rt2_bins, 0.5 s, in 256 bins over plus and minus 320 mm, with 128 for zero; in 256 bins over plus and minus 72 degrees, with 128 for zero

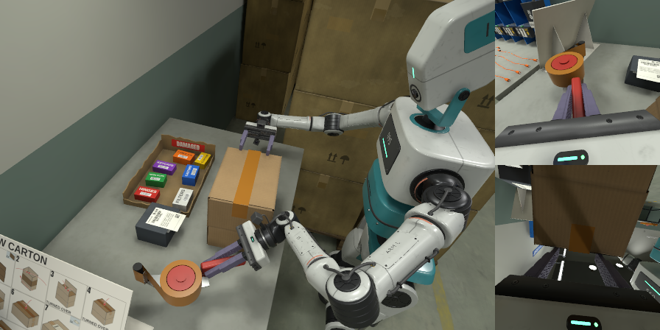R 542 -103 245, -5 100 7, -100 -5 0, 90. L 563 347 128, 74 45 -50, 53 -85 1, 22. Base. Camera 420 826 911, 12 -77 -62, -97 -23 10

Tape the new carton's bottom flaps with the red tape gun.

0 128 128 128 128 128 128 75 129 129 89 129 129 128 156 128 128 128
